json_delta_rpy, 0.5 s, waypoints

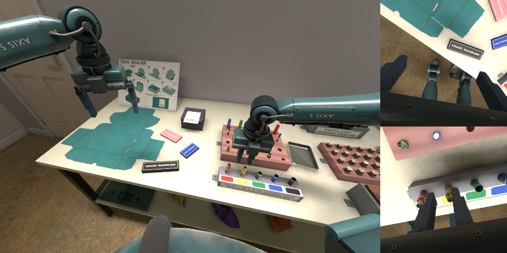R 380 -261 106, 1 -1 -100, -39 -92 0, 25. L 506 139 281, 0 0 -100, 0 -100 0, 110. Base. Camera 112 -16 514, 76 -14 -64, -19 -98 0

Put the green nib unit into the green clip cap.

{"right": {"position": {"x": 84.7, "y": 10.0, "z": -13.6}, "rotation": {"roll": 0.0, "pitch": 0.1, "yaw": -0.5}}, "left": {"position": {"x": 0.5, "y": 0.0, "z": -0.3}}, "base": {"forward": 0.1, "left": 0.2, "turn_left": 0.0}}
